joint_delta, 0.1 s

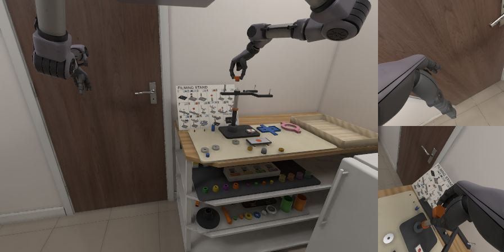R joints -15 62 121 61 -54 -4, 422 -396 355, -1 0 -100, 86 51 -1, 31, tips 15 22 124, 22 67 126, 5 69 125, -12 43 55, -28 40 51. L joints 21 21 79 22 -64 -4, 592 424 271, 0 0 -100, -100 0 0, 96, tips 15 12 123, 26 -105 124, 5 -106 125, -16 -106 122, -40 -102 103. Torso joints 788. Base. Camera -480 37 471, 91 -17 -38, -19 -98 1

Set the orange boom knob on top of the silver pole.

R579425428504435423485t501515497i499493498m500494498r500500500l500500500 L499500501500500500500 B500500500
